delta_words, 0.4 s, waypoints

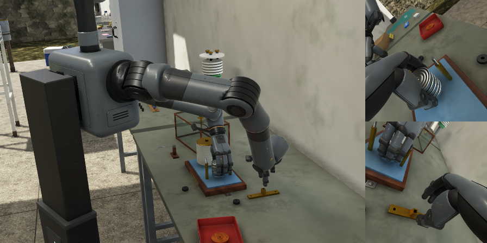R 264 760 1448, 0 99 13, 4 -13 99, 37, tips 17 20 123, 26 73 125, 6 74 125, -13 40 67. L 102 769 1567, -2 100 -4, -24 4 97, 52, tips 17 -11 124, 27 -80 125, 6 -80 125, -15 -74 121. Base. Camera 837, -2 34 94, 100 6 0

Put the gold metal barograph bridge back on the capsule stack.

R right 5 down 17 away 5 cw 2 close 9t501507499i500494499m500495499r500500499 L up 37 open 13t500506500i500493500m500492500r499486500 B500500500
